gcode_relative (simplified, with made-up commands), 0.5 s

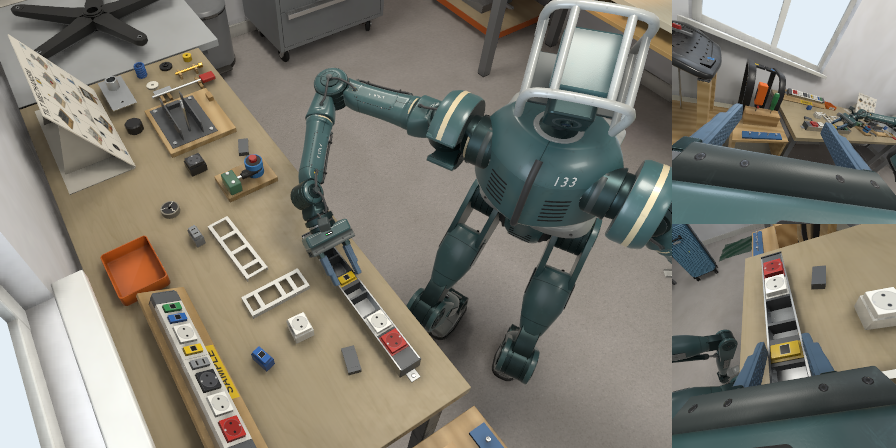R 408 -281 811, 32 73 -60, 91 -41 -1, 49. L 352 438 1037, 71 -70 -7, -69 -71 15, 110. Base. Camera 993 108 1893, -51 -36 -78, -56 83 -2

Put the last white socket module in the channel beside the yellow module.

T1 G91 G1 X10.2 Y-2.2 Z21.3 A0.0 B0.0 C-0.3 S60.2
